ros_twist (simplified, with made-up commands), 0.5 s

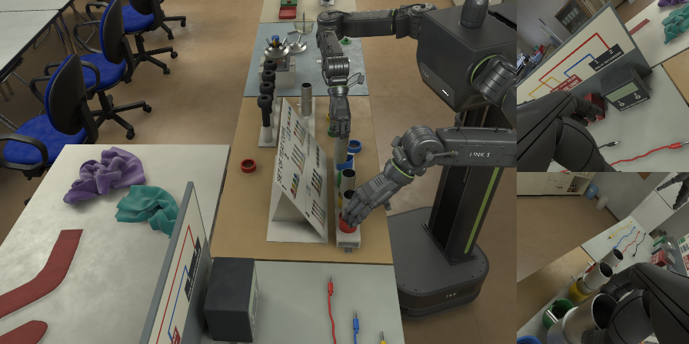R 431 -1 232, -1 0 -100, 24 97 0, 35, tips 13 14 104, 19 62 106, 3 62 106, -11 54 102, -23 57 92. L 562 441 356, 0 0 -100, -100 0 0, 81, tips 13 10 103, 18 -89 104, 3 -90 105, -11 -90 102, -24 -88 86. Base. Camera 927 1072 1140, -14 -73 -67, -96 26 -8

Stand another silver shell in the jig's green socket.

right_twist: {linear: {x: 0.000, y: 0.052, z: -0.019}, angular: {x: 0.01, y: 0.01, z: 0.07}}
right_gripper: {position: 0.021}
right_thumb: {thumb_x: 0.000, thumb_y: 0.000, thumb_z: 0.000}
right_index: {index_x: 0.000, index_y: 0.000, index_z: 0.000}
right_middle: {middle_x: 0.000, middle_y: 0.000, middle_z: 0.000}
right_ring: {ring_x: 0.000, ring_y: 0.000, ring_z: 0.000}
right_little: {little_x: 0.000, little_y: 0.000, little_z: 0.000}
left_twist: {linear: {x: 0.000, y: 0.001, z: 0.000}, angular: {x: 0.00, y: 0.00, z: 0.00}}
left_gripper: {position: 0.081}
left_thumb: {thumb_x: 0.000, thumb_y: 0.000, thumb_z: 0.000}
left_index: {index_x: 0.000, index_y: 0.000, index_z: 0.000}
left_middle: {middle_x: 0.000, middle_y: 0.000, middle_z: 0.000}
left_ring: {ring_x: 0.000, ring_y: 0.000, ring_z: 0.000}
left_little: {little_x: 0.000, little_y: 0.000, little_z: 0.000}
cmd_vel: {linear: {x: 0.000, y: 0.000}, angular: {z: 0.000}}
